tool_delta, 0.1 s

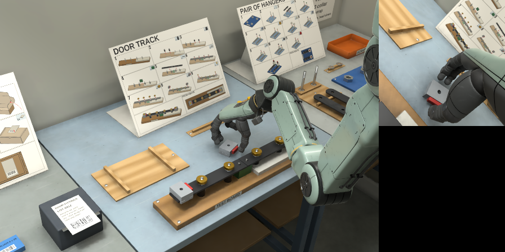R 161 925 1236, 0 100 0, -83 0 55, 61, tips 19 16 149, 31 96 150, 8 96 150, -13 49 80. Base. Camera 1812, 2 57 82, 100 -4 0

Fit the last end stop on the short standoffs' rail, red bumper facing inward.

R500500509500500500499t500500500i500500500m500500500r500500500 B500500500
